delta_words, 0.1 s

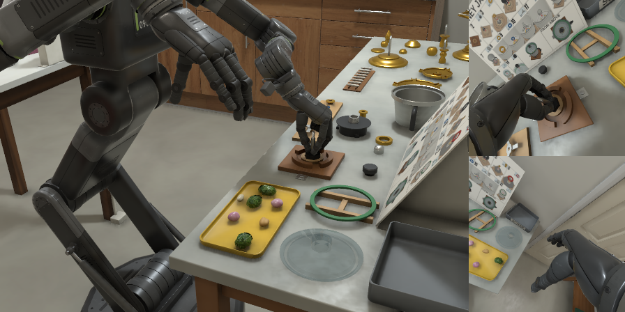R -44 264 694, 0 100 0, 90 0 -44, 96, tips 15 -12 123, 21 106 124, 4 106 125, -13 107 122, -28 104 102. L 175 540 1090, 0 100 -1, -93 0 38, 0, tips 15 -37 124, 24 -52 125, 6 -53 125, -10 -42 56, -22 -42 50. Base. Camera 584, -1 46 89, 100 3 0

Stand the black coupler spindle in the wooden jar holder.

R right 0 L left 2 down 3 tipnear 1 tipright 1 close 1t501489496i499506498m500505497r500500500l500500500 B500500500
